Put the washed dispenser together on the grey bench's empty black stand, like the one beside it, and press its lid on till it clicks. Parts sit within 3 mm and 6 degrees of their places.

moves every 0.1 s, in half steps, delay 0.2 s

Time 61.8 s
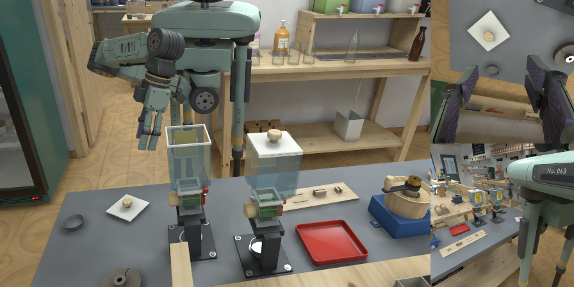C529 R448600424469593482550500413068e408564499

R422578484484476521500
R422576482482478520500
R424574483482478520500
R423576485480476520500
R423576485480476520500
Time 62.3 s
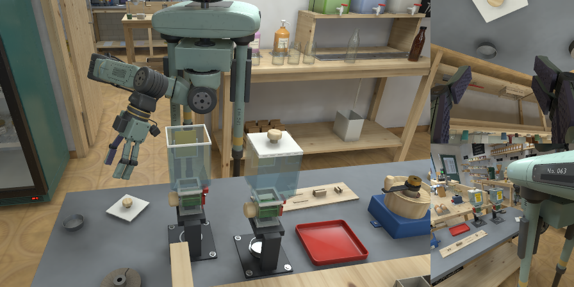C529 R428620419458583463566500425076e400578514

R421578486479476517500
R423574487480478515500
R434564491482480514500
R446552494484484513500
R470528496490490506500
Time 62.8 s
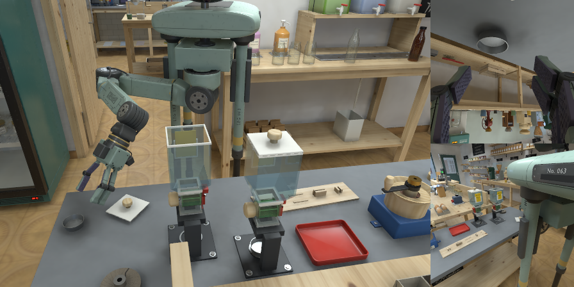C529 R411637416456569443579500439076e397592530

R488510499
R498500500
hold
R499504498500502500492
R496514493
R493526488e497522487
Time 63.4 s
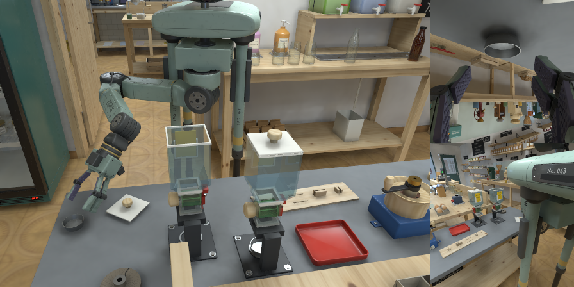C529 R405642416457564437583500444076e398599538

R488530482
R485528478
R486524476
R487522480
R491512487
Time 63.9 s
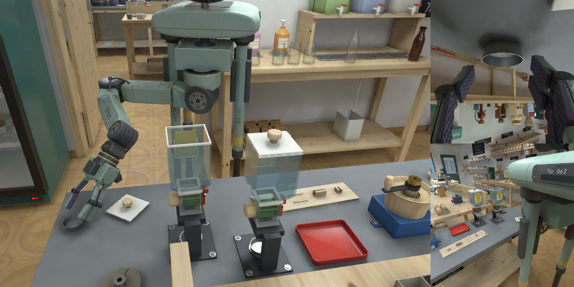C529 R403648412457564437582500443068e397603535

hold
R500500500
R500500500500500500480
hold
hold
hold
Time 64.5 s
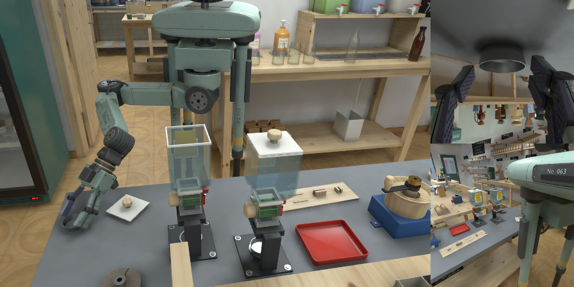C529 R401651409457564437582500443068e397605533

hold
hold
hold
hold
hold
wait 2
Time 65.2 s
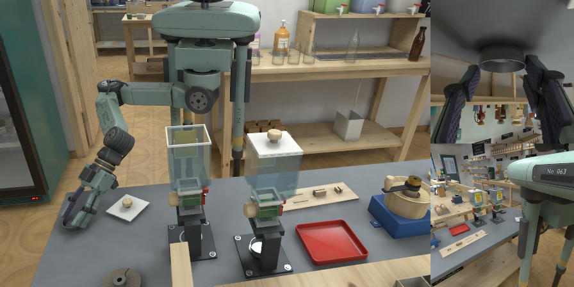C529 R401651409457564437582500443055e397605533

hold
R506472501500496500500
R516444502500492500500
R546432506500478500500e503458519
R577444507500464500500e507466531
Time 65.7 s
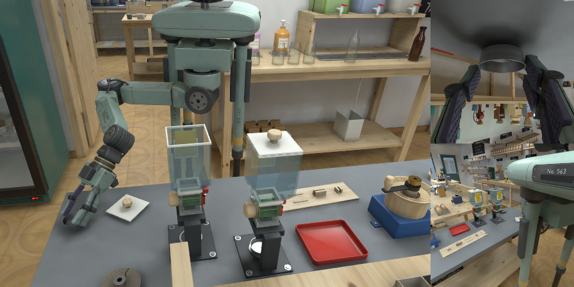C529 R402647409458564436583500445054e397604533

R598454511500454500500e507468537
R604466512500450500500
R606470513498450500500
R610482514499450498500
R610494514500450498500
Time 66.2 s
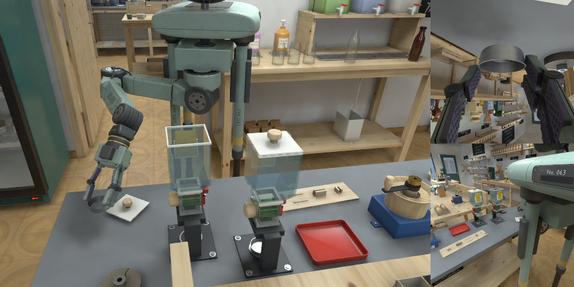C529 R426634412485564425598500481054e399593541

R612502512500450500500
R612512514498450500500
R612524514500450498500
R608534515500450498500
R600538511500452500500e492516459
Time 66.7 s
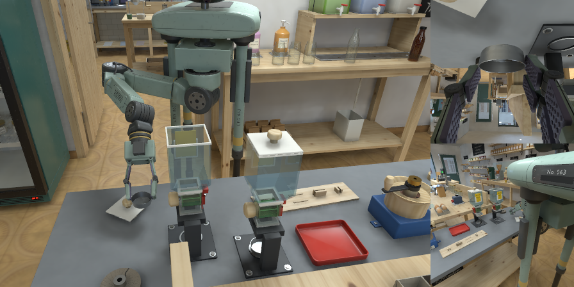C529 R454636416519564425597500524054e399590541

R585536497500464500500
R565530479500476498500
R549522463500488498500
R537516452
R533514442
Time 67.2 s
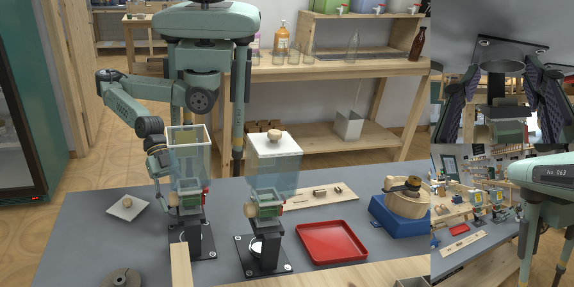C529 R475644413539564434586499551054e397595526

R531514444
R532512446
R529510452
R518508470
hold
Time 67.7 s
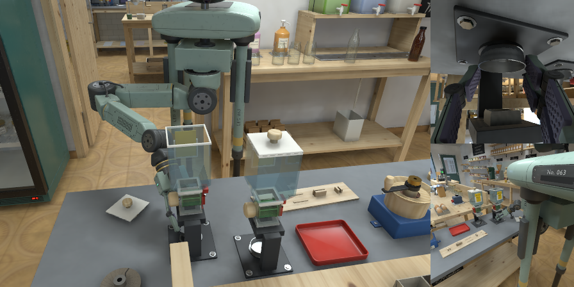C529 R482647400539564434586499551054e397599509

hold
hold
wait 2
R498502500
R496506499
R498508500
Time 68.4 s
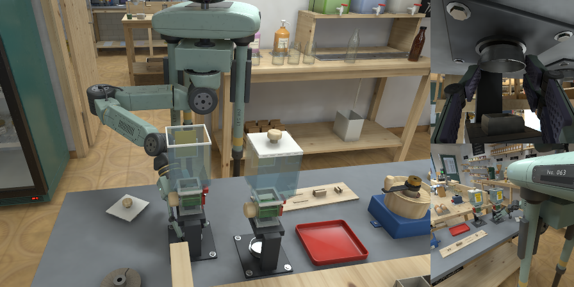C529 R484648398539564434586499550054e398601504

R500508500
R500506500
hold
hold
R500500500500500500514
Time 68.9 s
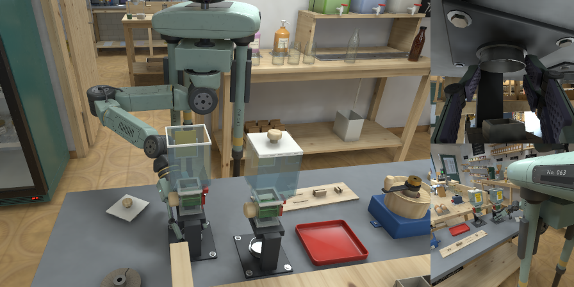C529 R484649398539564434586499550054e398602504

hold
hold
hold
hold
hold
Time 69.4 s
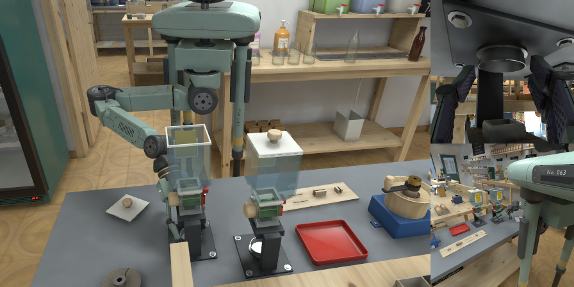C529 R484649398539564434586499550068e398602504

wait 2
R486488523
R471478548
R454472575e493464601
R445476585503502503490e496456619
R436474572515518508500
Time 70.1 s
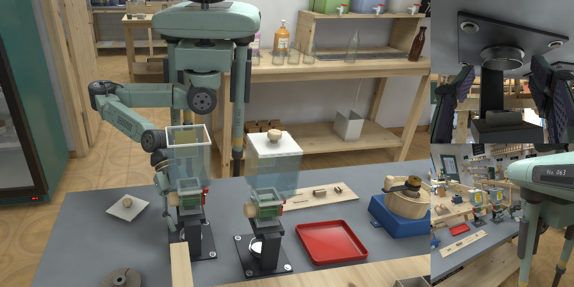C529 R478646406539564434586499550068e397597516

R434472549528532513500
R433474528538542514500
R431478520542548513500
R428480515545552509500e518428461
R428482517546552508500e511462455
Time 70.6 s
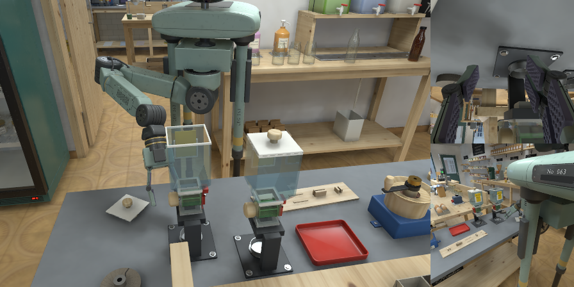C529 R461639419515581443597499524058e400576527

R428488517547550502500e502494453
R427496519546550499500e504494453
R430508517547550495500e504494453
R434516516545550493500e495520453
R447522513537542491500e494530459
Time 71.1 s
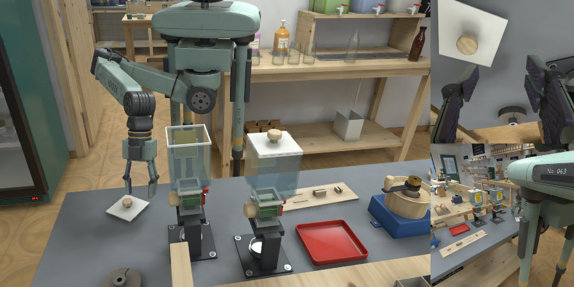C529 R443637424496598478598499479058e402572516

R458526510529534491500
R478516507518520494500
R493506502
hold
hold
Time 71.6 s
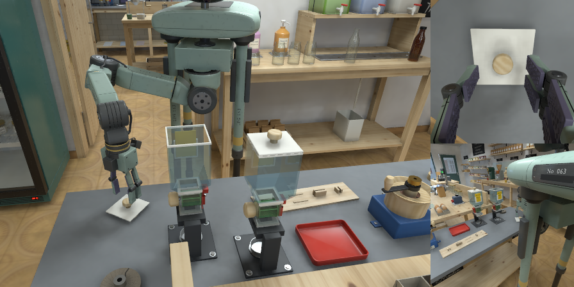C529 R434642426501600500590500456058e401576510

R500520500500500502486
R500538498
R502550499
R500544500
R500526500
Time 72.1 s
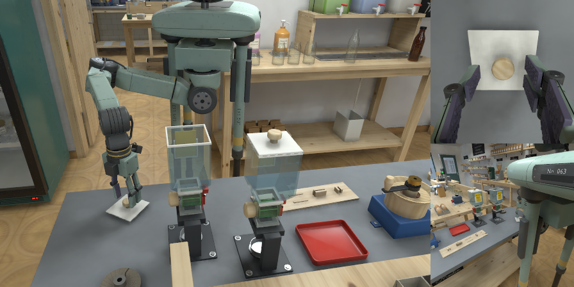C529 R434647426500600500590501456052e401578509

R500510500
hold
R500500500500500500477
hold
hold
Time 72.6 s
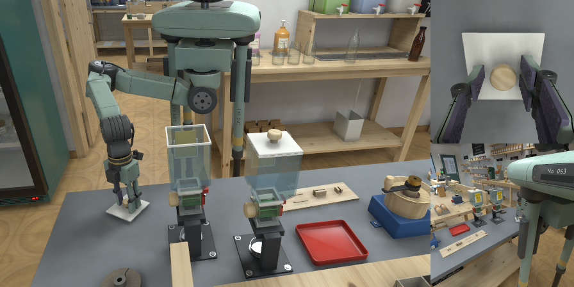C529 R434652426500600500590500456043e400581509

hold
hold
hold
hold
R500502500500500500492
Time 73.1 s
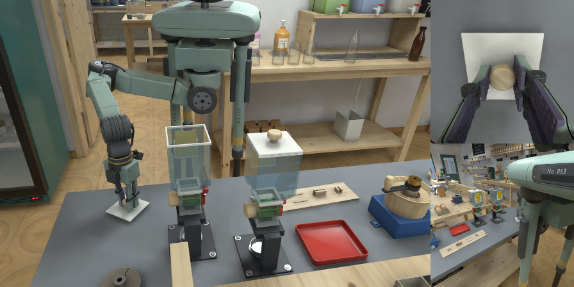C529 R434651426500600500590500456028e400581509

hold
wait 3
R500498500
R500486500e500486502
R500476500e500474502
R500476500e500476500
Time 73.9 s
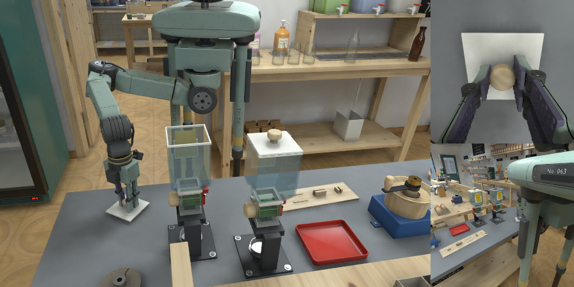C529 R434651426500600500590500456027e400580509

Re500488498
hold
hold
hold
R500470500
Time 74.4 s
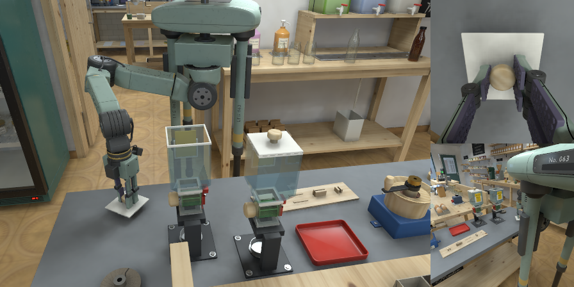C529 R434648426500600500590500456027e400576509

R502438500500502500500
R506412501500510500500
R508404502500520498500
R516396500500526498500e512464501
R522396502500526500500e510476492
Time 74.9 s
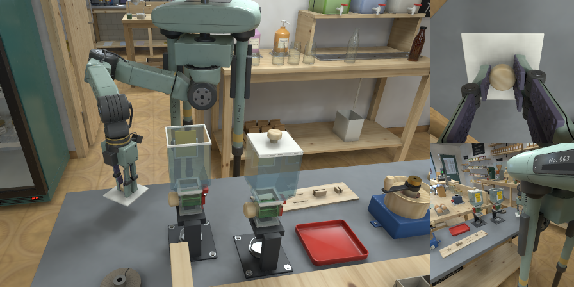C529 R435632426500600500587500450027e402569510

R527396501500526500500
R531398500502526500500
R535400499502526500500e517470475
R540400498500526500500e517474473
R542402498500528498500e519476468
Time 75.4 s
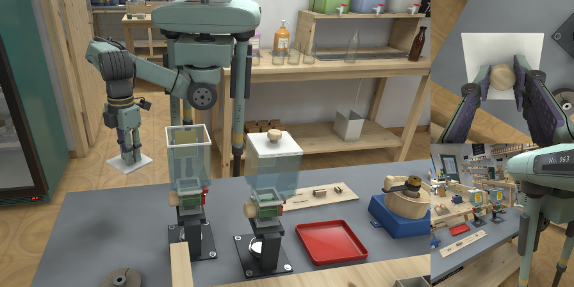C529 R442605426500600500573500431027e406560507

R546406497500526500500e524470463
R551408493500526500500e526474455
R556410492500526500500e531472450
R561414487500526498500
R567420482500526500500
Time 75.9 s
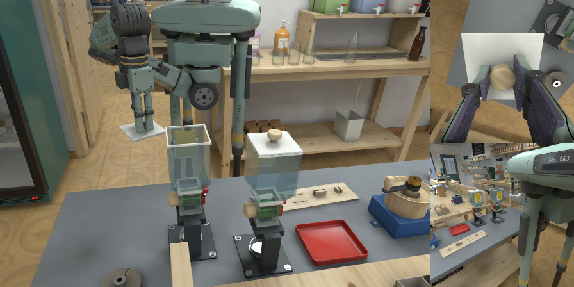C529 R453582425500600500556500417027e411554500

R577430474500528500500e557454448
R583446467500528500500e551478428
R585474458500526500500e548498417
R585498450500526500500e549504420
R570520452500524500500e543506439
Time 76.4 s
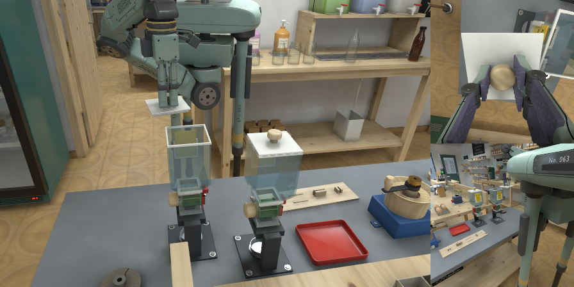C529 R472564419500600500534500406027e423544486

R551526461499518498500
R526520478498510500500
R508508492
hold
hold
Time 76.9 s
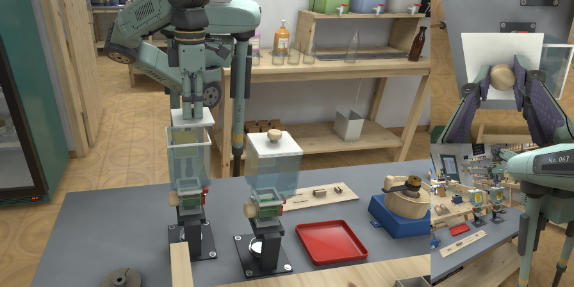C529 R486568410500600500519500402027e433545472

hold
hold
R497502479
R494502459
R493502447
R493502447498500500500
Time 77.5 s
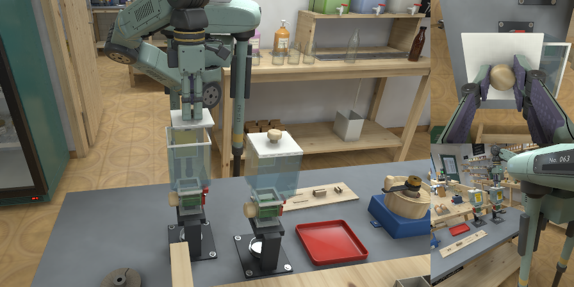C529 R485568406500600500519500402027e434545470

R496504460
R496506474
R497504487
hold
hold
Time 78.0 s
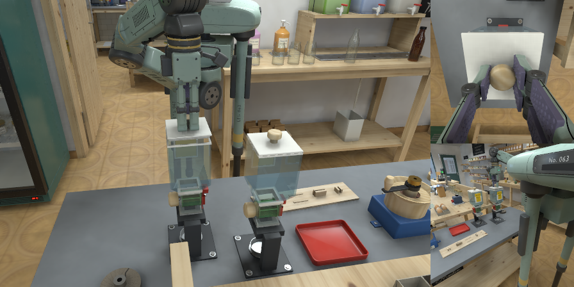C529 R484569397500600500519500402027e438547465

hold
R502506500
R502512500
R500516500
R500516500
hold
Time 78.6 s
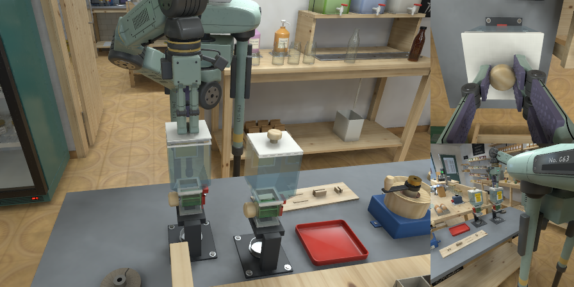C529 R484571397500600500519500402027e437548465

R500504500
hold
hold
hold
hold
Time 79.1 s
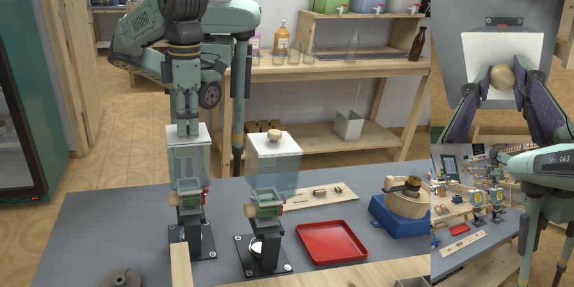C529 R484572397500600500519500402027e437548465

R500510498
R500518498
R500526498
R499532496
hold
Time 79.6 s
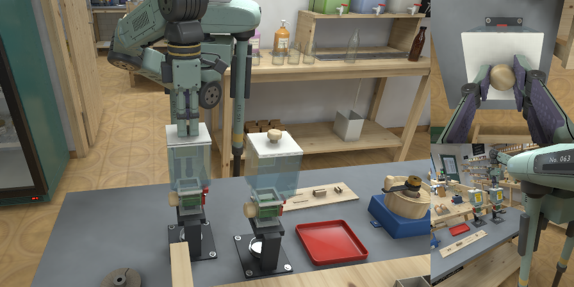C529 R484572397500600499519499402027e437548465

R499528496
R499516498
R500504500
R500502500
hold
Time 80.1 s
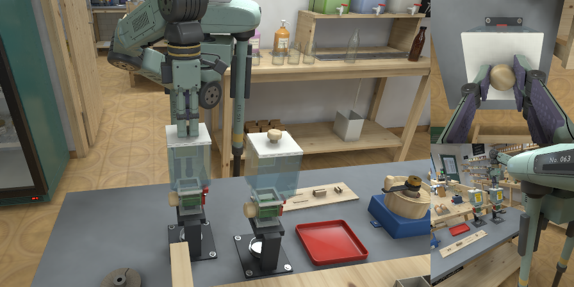C529 R484572397500600500519500402027e437548464

hold
hold
R500502500500500500519
hold
hold
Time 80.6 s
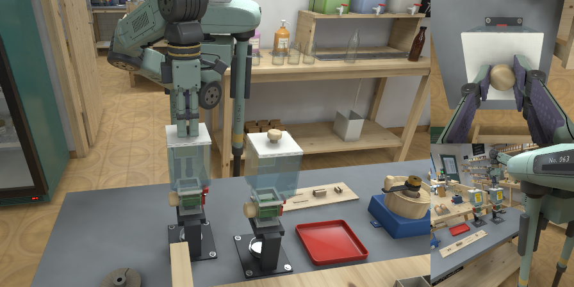C529 R484572397500600500519499402027e437548465

hold
hold
hold
hold
hold
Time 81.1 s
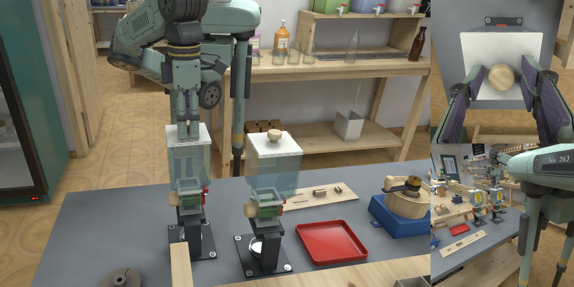C529 R484572397500600499519499402046e437548465

R476494496
R452488494
R432490507
R426494531
R439498561
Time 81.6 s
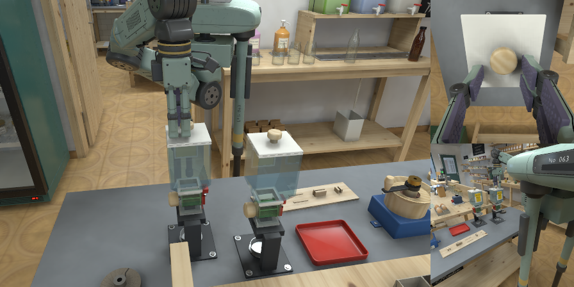C529 R476571397500600500519499402047e434549467

R458498584
R469500595
R472500592e454500577
R475500582
R482500563
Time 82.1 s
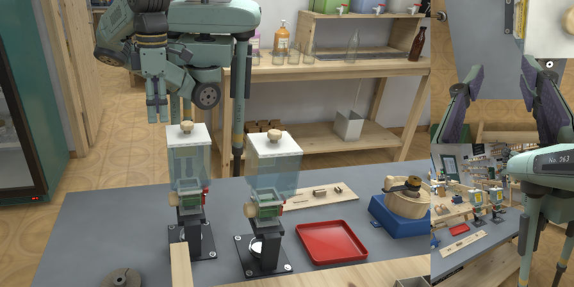C529 R465571414500600499519499402047e422550481

R491500535
hold
hold
hold
hold
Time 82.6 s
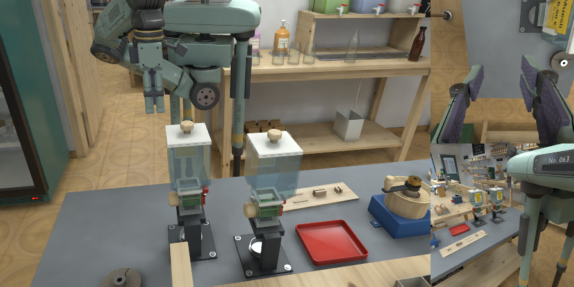C529 R462571425500600499519499402047e416550493

hold
hold
hold
hold
hold
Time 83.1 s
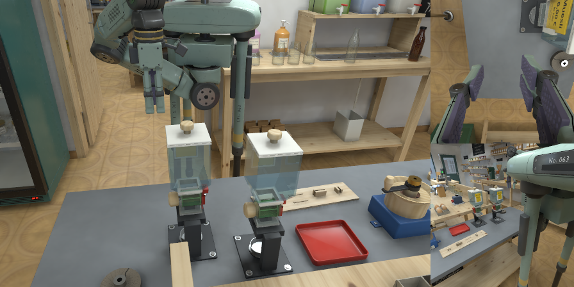C529 R462571425500600499519499402047e416550492

hold
hold
hold
hold
hold
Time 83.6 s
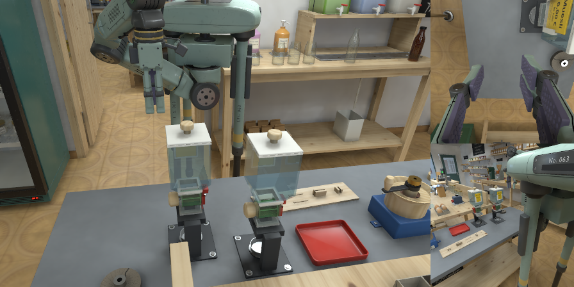C529 R462571425500600499519499402047e416550492

done
